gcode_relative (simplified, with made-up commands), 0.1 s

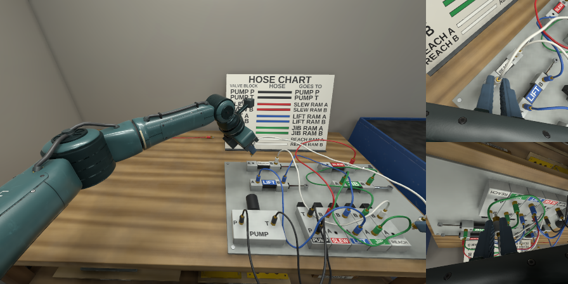R 336 -444 989, 52 28 -81, -49 87 -2, 10. L 603 -123 988, 29 -51 -81, -87 -49 0, 11. Base. Head 0 34. Camera 117 0 1346, 83 0 -56, 0 -100 0

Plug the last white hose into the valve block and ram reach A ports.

T1 G91 G1 X-0.1 Y-0.3 Z-2.5 A0.0 B0.0 C0.0 S0.1
T2 G91 G1 X0.2 Y0.3 Z-1.6 A0.0 B0.0 C0.0 S0.4
